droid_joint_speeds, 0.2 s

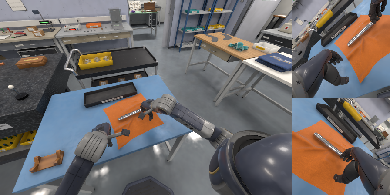R joints 56 46 -83 115 30 -78 30, 468 -135 845, 4 1 -100, 96 28 4, 59, tips 15 9 124, 21 84 126, 4 84 126, -12 85 121, -28 86 109. L joints 37 19 -77 128 -10 -105 43, 382 88 851, 3 0 -100, -100 -7 -3, 59, tips 15 -10 125, 21 -84 126, 4 -84 125, -12 -85 122, -27 -86 109. Torso joints 515. Base. Camera 110 -24 1378, 67 -20 -72, -29 -96 0

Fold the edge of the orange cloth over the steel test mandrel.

[0.99, -0.13, -0.33, 0.27, 0.28, 0.17, -0.63, 0.38, 0.000, 0.000, 0.000, 0.000, 0.000, 0.000, 0.000, 0.000, 0.000, 0.000, 0.000, 0.000, 0.000, 0.000, 0.000, -1.01, 0.20, 0.23, -0.43, -0.24, -0.21, 0.82, 0.38, 0.000, 0.000, 0.000, 0.000, 0.000, 0.000, 0.000, 0.000, 0.000, 0.000, 0.000, 0.000, 0.000, 0.000, 0.000, -0.001, 0.000, 0.000, 0.00]
